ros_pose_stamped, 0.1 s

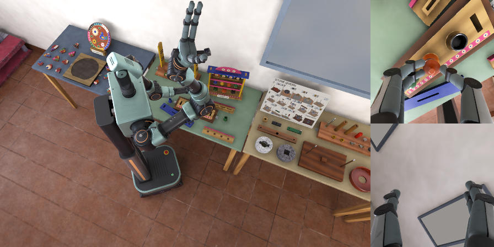R 319 -259 2088, 22 -31 93, 15 95 28, 126, tips 0 -75 146, 12 74 147, -12 74 147. L 486 227 843, 0 0 -100, 8 -100 0, 28, tips 0 24 145, 12 -22 146, -12 -22 146. Base. Camera 155 -727 2553, 10 43 -90, 96 -29 -3
right_pose: {position: {x: 0.3193, y: -0.2591, z: 2.0882}, orientation: {x: 0.149, y: 0.122, z: -0.058, w: 0.980}}
right_gripper: {position: 0.1261}
right_thumb: {thumb_x: 0.0000, thumb_y: -0.0749, thumb_z: 0.1456}
right_index: {index_x: 0.0115, index_y: 0.0736, index_z: 0.1467}
right_middle: {middle_x: -0.0115, middle_y: 0.0736, middle_z: 0.1467}
left_pose: {position: {x: 0.4862, y: 0.2269, z: 0.8433}, orientation: {x: -0.999, y: -0.041, z: -0.002, w: 0.001}}
left_gripper: {position: 0.0285}
left_thumb: {thumb_x: 0.0000, thumb_y: 0.0236, thumb_z: 0.1454}
left_index: {index_x: 0.0115, index_y: -0.0220, index_z: 0.1465}
left_middle: {middle_x: -0.0115, middle_y: -0.0219, middle_z: 0.1462}
base: {forward: 0.0000, left: 0.0000, turn_left: 0.000}

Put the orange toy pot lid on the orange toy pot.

right_pose: {position: {x: 0.3203, y: -0.2594, z: 2.0880}, orientation: {x: 0.149, y: 0.122, z: -0.058, w: 0.980}}
left_pose: {position: {x: 0.4842, y: 0.2284, z: 0.8350}, orientation: {x: -0.999, y: -0.041, z: -0.009, w: -0.001}}
left_gripper: {position: 0.0135}
left_thumb: {thumb_x: 0.0000, thumb_y: 0.0156, thumb_z: 0.1426}
left_index: {index_x: 0.0115, index_y: -0.0179, index_z: 0.1446}
left_middle: {middle_x: -0.0115, middle_y: -0.0160, middle_z: 0.1446}
base: {forward: -0.0001, left: 0.0000, turn_left: 0.000}
